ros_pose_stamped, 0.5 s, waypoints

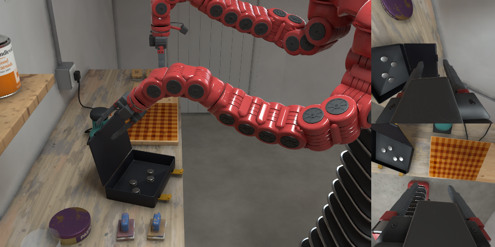R 664 -259 311, 0 0 -100, 0 -100 0, 80. L 820 44 245, 68 -20 -71, 68 -21 71, 52. Camera 611 982 793, -3 -87 -49, -100 3 1
right_pose: {position: {x: 0.6636, y: -0.2595, z: 0.3109}, orientation: {x: -1.000, y: 0.000, z: 0.001, w: 0.001}}
right_gripper: {position: 0.0800}
left_pose: {position: {x: 0.8203, y: 0.0444, z: 0.2449}, orientation: {x: 0.742, y: 0.550, z: 0.228, w: 0.307}}
left_gripper: {position: 0.0520}

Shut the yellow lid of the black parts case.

right_pose: {position: {x: 0.6641, y: -0.2594, z: 0.3108}, orientation: {x: -1.000, y: 0.000, z: 0.000, w: 0.001}}
left_pose: {position: {x: 0.8535, y: 0.0350, z: 0.2085}, orientation: {x: 0.741, y: 0.550, z: 0.228, w: 0.309}}
left_gripper: {position: 0.0400}
